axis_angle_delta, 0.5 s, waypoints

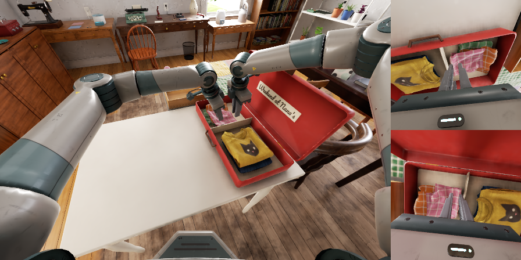R 698 -207 84, 11 -14 -98, -95 -31 -6, 18. L 671 -122 83, 17 -33 -93, 95 31 6, 16. Base. Head 0 48. Camera 135 -1 581, 67 0 -75, 0 -100 0

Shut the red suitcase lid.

right position: 2.4 1.2 4.2; rotation: 0.45 0.89 0.00 1.6; gripper: 1.9
left position: 2.4 1.6 4.3; rotation: 0.42 0.91 -0.01 1.7; gripper: 1.9
base: 0.0 0.0 0.0
